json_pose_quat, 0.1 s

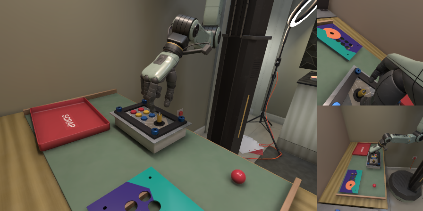R 456 362 934, -1 0 -100, 89 45 -1, 25, tips 19 25 149, 20 87 150, 8 52 89, -13 48 79. Base. Camera 608 860 1166, -26 -87 -41, -96 27 3
{"arm": {"position": [0.456, 0.362, 0.934], "rotation": [0.003, -0.523, -0.853, 0.001], "gripper": 0.025, "thumb": [0.019, 0.025, 0.149], "index": [0.020, 0.087, 0.150], "middle": [0.008, 0.052, 0.089], "ring": [-0.013, 0.048, 0.079]}, "base": [0.000, 0.000, 0.000]}

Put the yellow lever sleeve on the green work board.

{"arm": {"position": [0.456, 0.362, 0.930], "rotation": [0.001, -0.523, -0.852, 0.002], "index": [0.019, 0.087, 0.150]}, "base": [0.000, 0.000, -0.001]}
